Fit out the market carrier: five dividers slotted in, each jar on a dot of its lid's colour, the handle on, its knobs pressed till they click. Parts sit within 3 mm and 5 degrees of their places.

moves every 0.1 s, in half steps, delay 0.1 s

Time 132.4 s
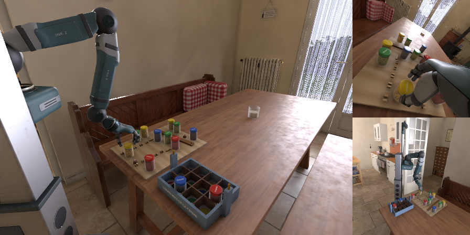C523 R436620444492598518591500541051t515514624i524580626m506580625e434483434

R500516500
hold
hold
hold
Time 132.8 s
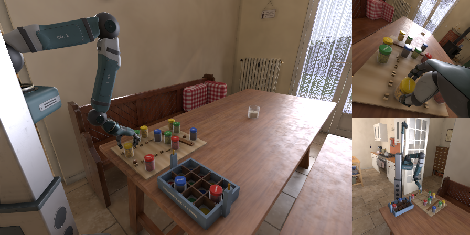C523 R436623444492598518591500541051t515514624i524580626m506580625e435487435

Rt500505500i500495500m500495500
hold
Rt500505500i500495500m500495500
Rt500504500i500494500m500495500
Rt500499500i500499500m500495500
Rt500503499i500498499m500499499
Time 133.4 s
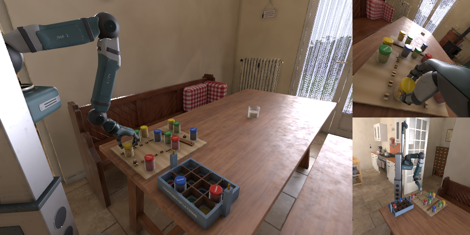C523 R436623444492598518591500541042t515518625i524574626m506574626e435487435

Rt501509499i499497499m500498499
Rt501514498i499495499m500496498
R500500500t501514498i499494499
Ri500493499m500493499
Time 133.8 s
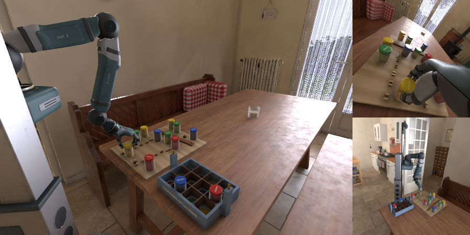C523 R436623444492598518591500541040t515519624i524574625m506574625e435487435

Ri500492499
hold
Rt500513498i499493499m500494498
R500494500
R500482500
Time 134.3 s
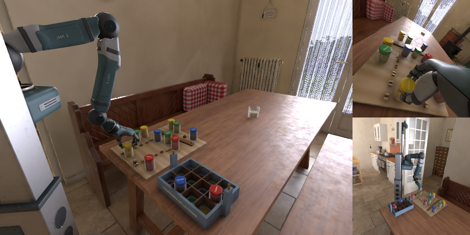C523 R436623444492598518591500541039t515519624i524574625m506573625e435487435

R500462500
R500438500
R502414499
R505398497
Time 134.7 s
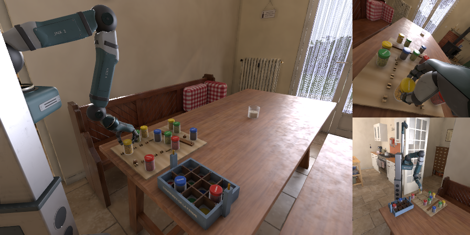C523 R436615444492598518591500541040t515519624i524574625m506574625e433479433

R520394495500504500500
R542400491500510500500
R567422484500516500500
R588454472500522500500
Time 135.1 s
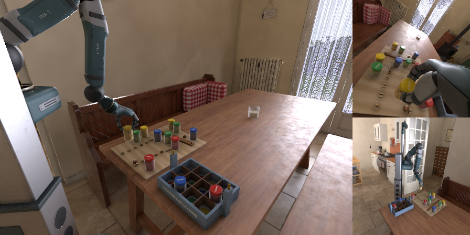C523 R441594443493598518593500538039t515519624i524574625m506574625e424455423

R604480462500524500500
R608494453500526500500t502514498
R605498446500526500500
R599500438500524500500
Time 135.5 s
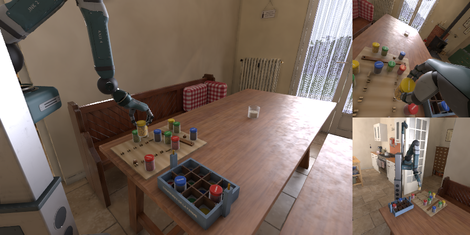C523 R461588437496598519598500522039t515519624i524574625m506574625e425450411

R596500431499524498500
R593500425499524498500
R589500421499524498500
R584500416499524498500
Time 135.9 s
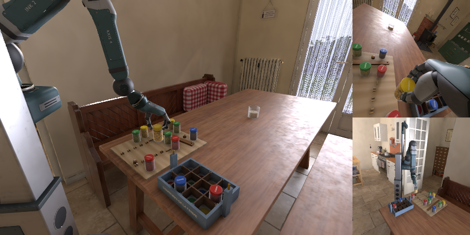C523 R481588424499598520600500504039t515519625i524574625m506573625e432452402

R580500411499522498500
R576500409500522500500
R570502405500522500500
R564500401499522498500
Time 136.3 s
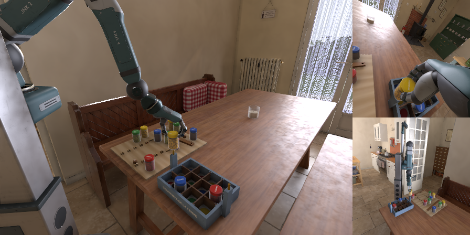C523 R498588407502598520599500488039t515519625i524574625m506573625e437455392

R560500397499522498500
R557498396499520498500
R550500395500520500500
R544500391500520500500
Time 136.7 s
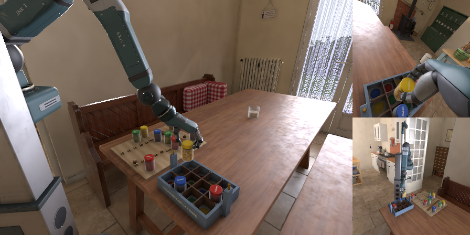C523 R511589386506598519596500473039t515519625i524574625m506573625e440459382

R541506390500520500500
R535516391499520498500
R527532408499516498500
R517552437499510498500
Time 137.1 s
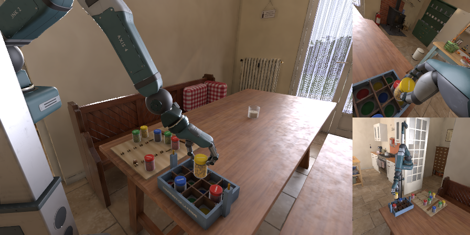C523 R520590364508598518591500459039t515519625i524574625m506573625e443464371

R508556465
R501546484500502500500
R499528494
R497514499
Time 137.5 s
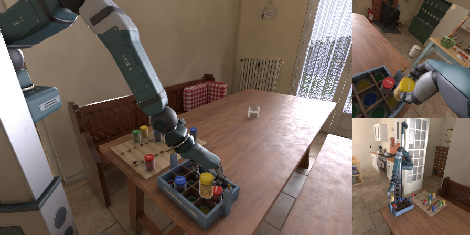C523 R523601356509598518589500454039t515519625i524574625m506573625e447474366

R498506501
hold
R500500500
hold
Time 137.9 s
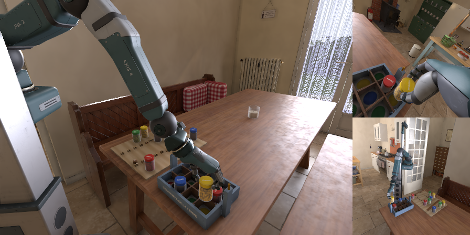C523 R522603355509598518589500454039t515519625i524574625m506573625e447476366

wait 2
R500510500
R500522500
R498540501
R498552501
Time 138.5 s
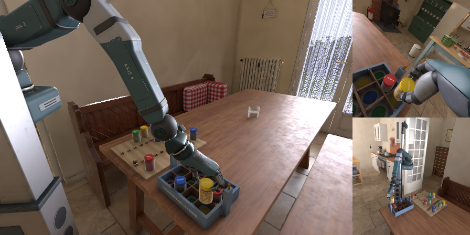C523 R522606355509598518589500454039t515519625i524574625m506573625e448478366

R500560500
R500558500
R498546501
R498530501
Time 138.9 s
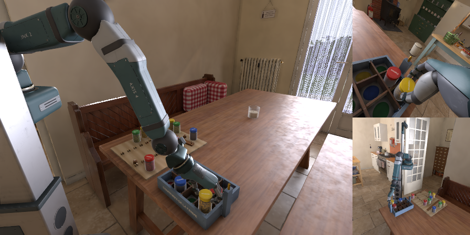C523 R522619356509598518589500454039t515519625i524574625m506573625e451488365

R499518498
R499510498
hold
R498504501t500510498i499495499m500496499
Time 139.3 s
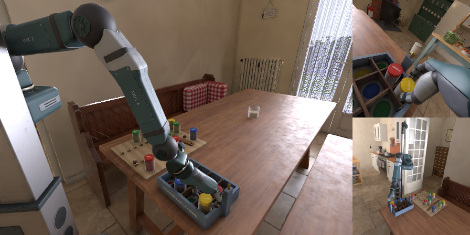C523 R522622355509598518589500454039t516519625i524574625m506573625e452492365

Rt500503500i500498500m500499500
Rt500499500i500501500m500501500
Rt500497500i500503500m500503500
Rt500495500i500505500m500505500
Rt500495500i500506500m500506500
Rt500497500i500503500m500504500
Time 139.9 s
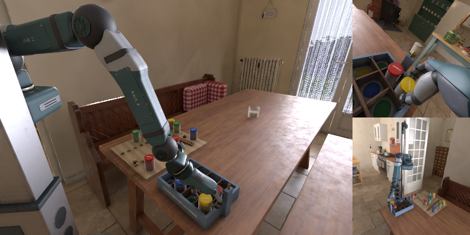C523 R522623355509598518589500454047t515515625i524578625m506578625e452493365

Rm500501500
hold
hold
R500488500
R501474502
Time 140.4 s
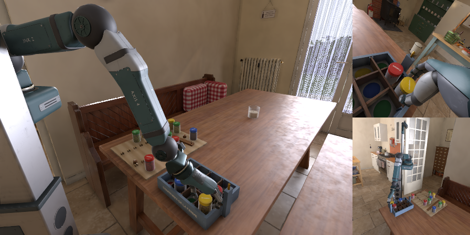C523 R522622355509598518589500454052t515513625i524580625m507580625e452493365

R501454511498496501500
R504442527497492499500
R506454559494482501500
R508474591492472502500
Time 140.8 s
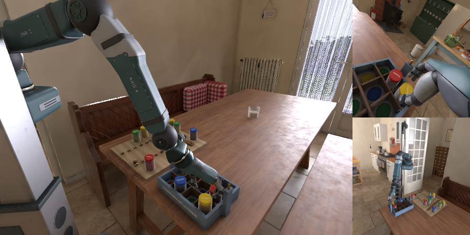C523 R523613359509598517591499458052t515513625i524580625m507580625e451485366

R506488612489466501500
R504494615489464501500
R499496615489464501500
R494496618489464501500
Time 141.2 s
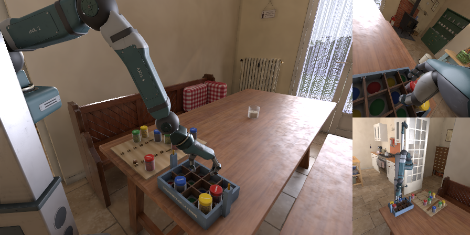C523 R523611381504599510598498481052t515513625i524580625m507580625e451481378

R489496618488464499500
R485496618488464499500
R479496616488464499500
R475498616490464498500
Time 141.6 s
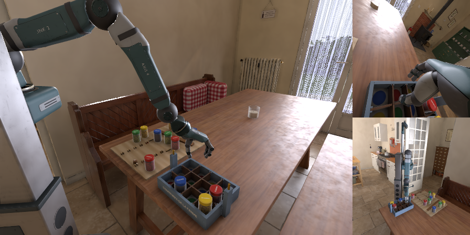C523 R521610404503600503600497508052t515513625i524580625m507580625e451480391

R470498614490464498500
R467496613490464498500
R462496611489464496500
R457498611489464496500
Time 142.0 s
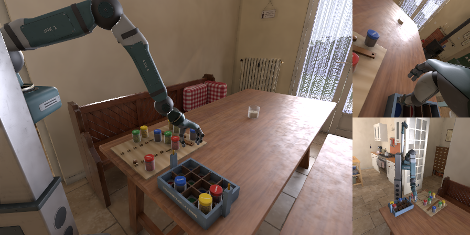C523 R515609427505600496594497534052t515513625i524580625m507580625e448479403

R452498609489464496500
R448496606489464496500
R445496603491464495500
R441496601491464495500
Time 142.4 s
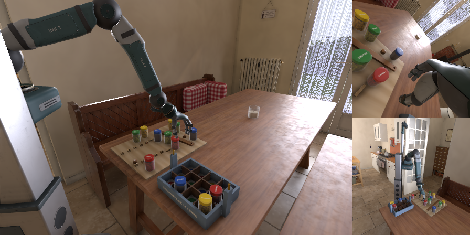C523 R505609448510599490581498558052t515513625i524580625m507580625e443478416

R436496599490464494500
R434498595490464494500
R439500582493468494500
R447502565494474496500
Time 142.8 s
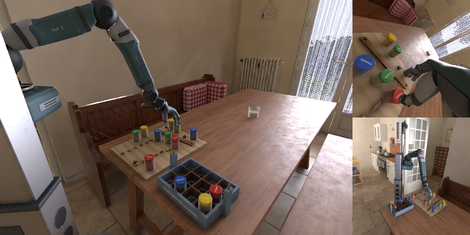C523 R493608468518597487563499577052t515513625i524580625m507580625e437477427

R466510540496484497500
R483518521
R494518510500498500500
R497512504
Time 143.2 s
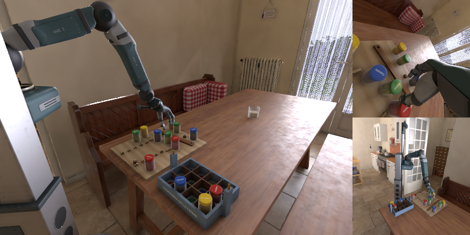C523 R487610475521597486555500583052t515513625i524580625m507580625e433479432

hold
R500502500
hold
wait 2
R500508500
